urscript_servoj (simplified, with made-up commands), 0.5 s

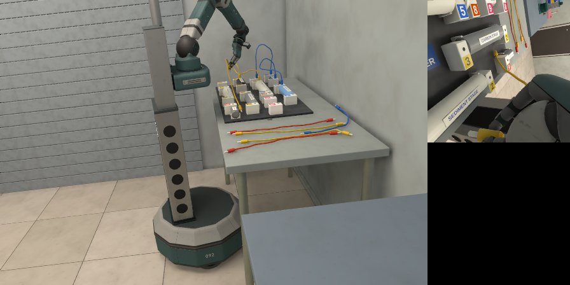R joints -42 41 92 91 126, 341 281 996, -55 15 -82, -13 -99 -10, 2, tips 15 35 124, 16 58 126, 7 45 63. Torso joints 686. Base. Camera -169 -1700 1371, 16 91 -39, 97 -22 -10
servoj([-0.7385, 0.7182, 1.6002, 1.5964, 2.2045])
rq_move(250)
set_thumb([0.015, 0.035, 0.124])
set_index([0.016, 0.058, 0.126])
set_middle([0.007, 0.045, 0.063])
set_torso([0.686])
set_base([0.000, 0.000, 0.0000])

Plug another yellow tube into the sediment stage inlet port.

servoj([-0.8522, 0.9580, 1.4365, 1.5874, 2.2377])
rq_move(255)
set_thumb([0.017, 0.049, 0.119])
set_index([0.018, 0.044, 0.120])
set_middle([0.006, 0.045, 0.063])
set_base([0.000, 0.000, 0.0001])
